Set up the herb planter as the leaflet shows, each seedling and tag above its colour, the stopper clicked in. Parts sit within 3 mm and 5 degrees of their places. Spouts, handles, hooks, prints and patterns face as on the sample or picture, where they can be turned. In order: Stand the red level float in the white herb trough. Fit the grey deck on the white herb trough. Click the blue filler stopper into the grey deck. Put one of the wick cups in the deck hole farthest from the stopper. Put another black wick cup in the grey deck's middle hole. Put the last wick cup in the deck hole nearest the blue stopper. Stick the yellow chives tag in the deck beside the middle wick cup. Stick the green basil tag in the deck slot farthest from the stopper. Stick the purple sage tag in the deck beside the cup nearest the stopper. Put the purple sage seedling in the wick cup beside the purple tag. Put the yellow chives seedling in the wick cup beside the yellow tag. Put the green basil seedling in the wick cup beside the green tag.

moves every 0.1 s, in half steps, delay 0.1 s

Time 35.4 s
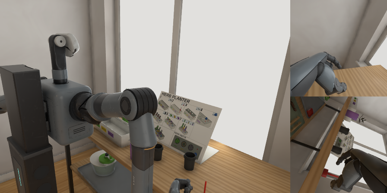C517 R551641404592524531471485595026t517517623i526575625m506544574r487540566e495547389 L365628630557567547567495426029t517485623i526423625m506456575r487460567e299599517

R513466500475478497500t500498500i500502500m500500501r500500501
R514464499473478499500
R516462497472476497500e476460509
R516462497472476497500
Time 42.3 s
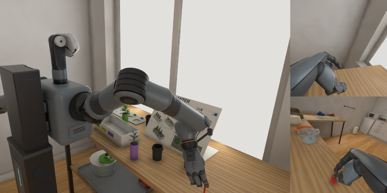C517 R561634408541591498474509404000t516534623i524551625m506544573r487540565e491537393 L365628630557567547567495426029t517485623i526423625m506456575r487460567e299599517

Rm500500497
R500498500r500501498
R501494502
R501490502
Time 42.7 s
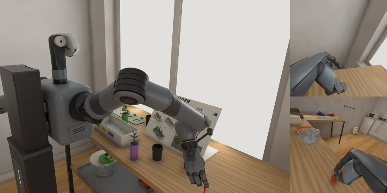C517 R560633408541591498474509404000t516535624i524551625m506544570r487541562e491537393 L365628630557567547567495426029t517485623i526423625m506456575r487460567e299599517

R500486500
R500486500
R500486500
hold
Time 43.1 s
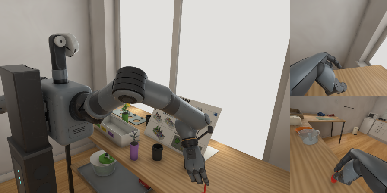C517 R561631409541591498474509404000t516535624i524551625m506544570r487541562e490535392 L365628630557567547567495426029t517485623i526423625m506456575r487460567e299599517

hold
hold
R490496513500496500500
R478492530500490500500
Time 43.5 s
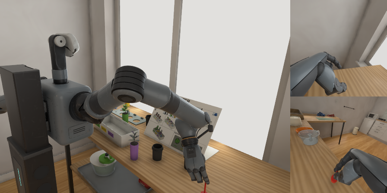C517 R561630409541591498475509404000t516535624i524551625m506544570r487541562e490535392 L366628630557567547567495426029t517485623i526423625m506456575r487460567e299599517

R465486549500484500500
R453480563501480502500
R447472574501478502500e482494494
R443468579500476500500
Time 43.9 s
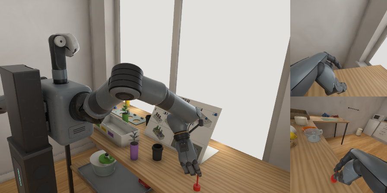C517 R552627421540591503487509401000t516535624i524551625m506544570r487541562e486533392 L365628630557567547567495426029t517485623i526423625m506456575r487460567e299600517

R441468583500476500500
R441468583501476502500
R443468585501476502500
R443468585503476500500
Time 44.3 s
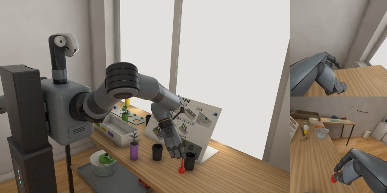C517 R540619439539591511505510401000t516535624i524551625m506544570r487541562e486533391 L365628630557567547567495426029t517485623i526423625m506456575r487460567e299600517

R441470583503478500500
R441470583501478502500
R443472585501476502500
R441472586501476502500
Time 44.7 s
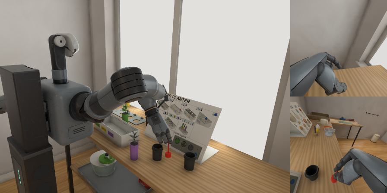C517 R527613457536591518521511403000t516535624i524551625m506544570r487541562e495539394 L365628630557567547567495426029t517485623i526423625m506456575r487460567e299600517

R441474586501476502500
R444476581501478502500e594580568
R457482565503484500500e567544567
R469488548503488500500e536504558
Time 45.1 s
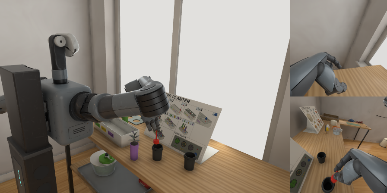C517 R514607475532592525537512408000t516535624i524551625m506544570r487541562e513553406 L366628630557567547567495426029t517485623i526423625m506456575r487460567e299600517

R475492536500490500500e524486545
R477492532500490500500e518484545
R476492534501490502500e515484547
R464490554501486502500e523482574
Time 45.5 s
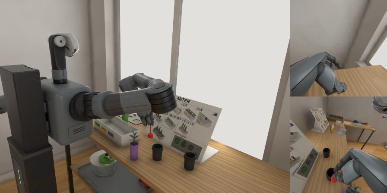C517 R509605483530591527544512411000t516535624i524551625m506544570r487541562e517550416 L365628630557567547567495426029t517485623i526423625m506456575r487460567e299599517

R448488575501480502500e526478605
R439490587501476502500e516470621
R436496590501474502500e501460620
R439506587503474500500e485452615
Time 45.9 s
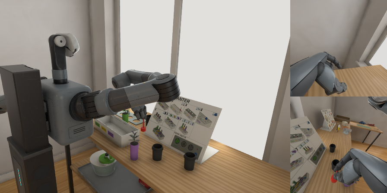C517 R498603499525592532557513419000t516535624i524551625m506544570r487541562e521543441 L365628630557567547567495426029t517485623i526423625m506456575r487460567e300599517

R441518583503474500500e470448609
R445538578501476502500e464454601
R453558569501478502500e464472593
R470572545501484502500e479504573
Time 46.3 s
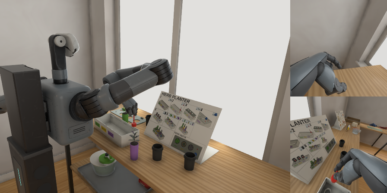C517 R485609517519591536570513430000t516535624i524551625m506544570r487541562e514534464 L365628630557567547567495426029t517485623i526423625m506456575r487460567e299600517

R487578518e497530551
R497566503e505534532
R502548499501498502500e502522519
R502524499
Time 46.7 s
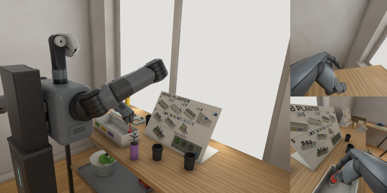C517 R482624521517591537574513434000t516535624i524551625m506544570r487541562e513540472 L366628630557567547567495426029t517485623i526423625m506456575r487460567e299599517

R499508498
hold
R500500500
hold
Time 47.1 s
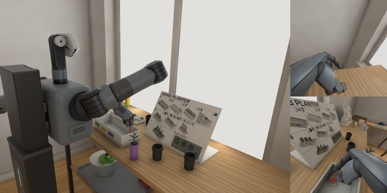C517 R482626521517591538574514434000t516535624i524551625m506544570r487541562e513540473 L365628630557567547567495426029t517485623i526423625m506456575r487460567e299599517

R500500500502500499500
hold
R502502499
hold
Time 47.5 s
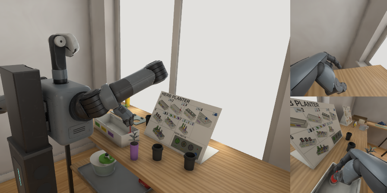C517 R482626521517591538574514434000t516535624i524551625m506544570r487541562e513540473 L365628630557567547567495426029t517485623i526423625m506456575r487460567e299599517

R500506500
R500508500
R500510500
R500510500
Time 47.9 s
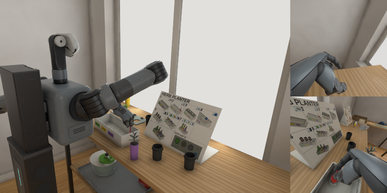C517 R482627521517591538574514434000t516535624i524551625m506544570r487541562e513541473 L365628630557567547567495426029t517485623i526423625m506456575r487460567e299599517

R500510500
R500510500
R500510500
R500512500
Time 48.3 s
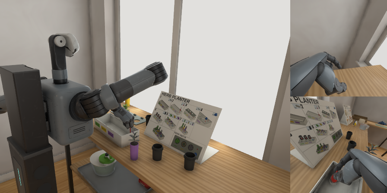C517 R482630521517591538574514434000t516535624i524551625m506544570r487541562e513542475 L365628630557567547567495426029t517485623i526423625m506456575r487460567e299599517

R500510500
R500510500
R499508498
R499506498
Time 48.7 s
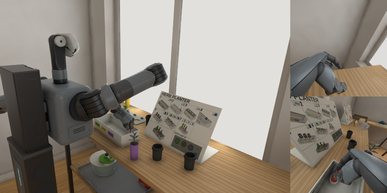C517 R482632521517591538574514434000t516535624i524551625m506544570r487541562e513544476 L365628630557567547567495426029t517485623i526423625m506456575r487460567e299599517

hold
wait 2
Li500499500
Lt499506501i501493501m500499509
Lt499516501i502483501m500490530
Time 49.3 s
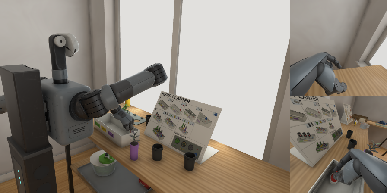C517 R482633521517591538574514434000t516535624i524551625m506544570r487541562e513544476 L365628630557567547567495426031t517486624i527420625m506456577r487460567e299599517

Lt500523499i502476499m500462545
Lt501521497m500447538
Li501488497m500454517
Lm500470503
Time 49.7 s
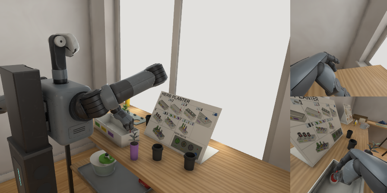C517 R482633521517591538574514434000t516535624i524551625m506544570r487541562e513544476 L365628630557567547567495426092t517510622i529396624m506407625r487460567e299599517

hold
Lt500501500m500493500
hold
hold
hold
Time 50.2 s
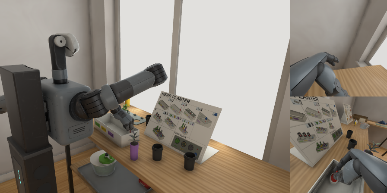C517 R482633521517591538574514434000t516535624i524551625m506544570r487541562e513544476 L365628630557567547567495426096t517513622i529393623m506393625r487460567e299599517

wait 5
Rt502503499i500497499 L500480500t500489502i499509502m500504500
Rt500501500i500499500 L500458500t500484502i499515502m500509500e501502502
Rt500499500i500501500 L500432500t500483501i499515501m500512500e502504506
Rt500498500i500501500 L500414500t500487500i499511500m500511500e504510512
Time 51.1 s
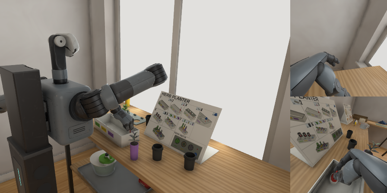C517 R482633521517591538574514434000t516534624i524552625m506544570r487541562e513544476 L365622630557567547567495426082t517501624i528405625m506400625r487460567e300600517

Rt500498500i500503500 L502406499t500488500i499511500m500512500e505508522
R500498500t500498500i500505501 L500410500t500489500i499511500m500512500
R500496500t500495499i501513500m500500501r500500501 L500428500t500491500i499510500m500512500
R499492498t501489499i502522498m500500503r500499503 L500450500i500505500m500511500
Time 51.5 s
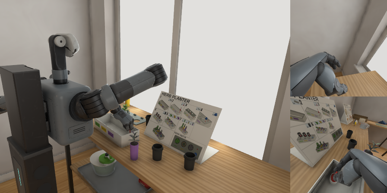C517 R482632521517591538574514434000t516531624i524551625m506544570r487541562e513544475 L365603630557567547567495426052t517486624i527419625m506415625r487460567e300599522

R497486493t501488499i502519499m500500504r500499504 L500474500i500503500m500505500
R493482485t501494500i501510500 Lt500501500m500501500
R488474479t500500501m500500502r500500502 Lt500495499i500505499m500503499r500500499
R487466477500500497500t500502500 Lt499500500i500501500m500502500r500500499
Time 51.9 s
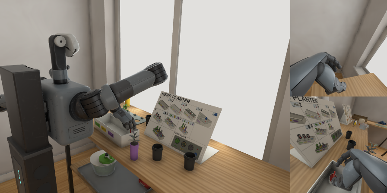C517 R481629519517591538574514434021t517520623i526571625m506544574r487540566e513541473 L365598630557567547567495426044t517483624i526424625m506422625r487460567e300599523

R494454492504496492500t500502500i500499500m500500501 Lr500501500
R504446515510492487500 Lr500500501
R516438536513488482500 Lt500501500
R525434550514486479500
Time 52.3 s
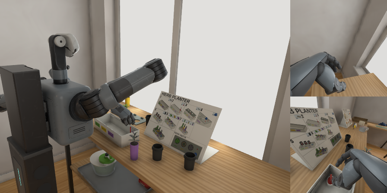C517 R481619519521588543578512438018t517522624i526570625m506544575r487540566e511535471 L365598630557567547567495426042t517482624i526425625m506424625r487460567e300599523

R528432557514486479500
R528432557516486479500
R528436554516488479500e484466487
R526444548513488482500
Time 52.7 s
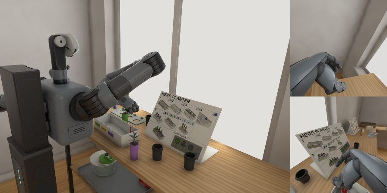C517 R487604532529578555585505448018t517522624i526570625m506544575r487540566e508528468 L365598630557567547567495426042t517482623i526424625m506424625r487460567e300599523

R519462536510490484500
R512480524508492488500
R506492511
hold
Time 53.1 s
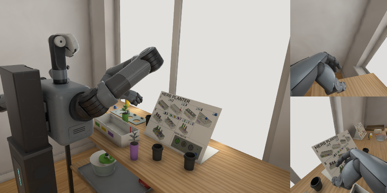C517 R491597539533571562589500453018t517522624i526570625m506544575r487540566e507526467 L365598630557567547567495426042t517482623i526424625m506424625r487460567e300599523

R500500500
hold
hold
L503500503
L505498509503502497500
